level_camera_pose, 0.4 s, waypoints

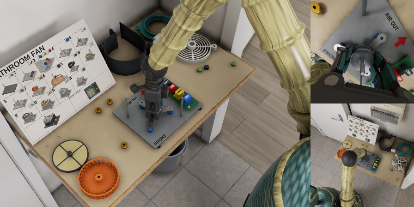R -4 1077 779, -1 100 0, 23 0 97, 53. Base. Camera 2008, 0 80 60, 100 0 0
R499769445499600500523500597053 B500500500

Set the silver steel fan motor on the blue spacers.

R499771445499600500523500597043
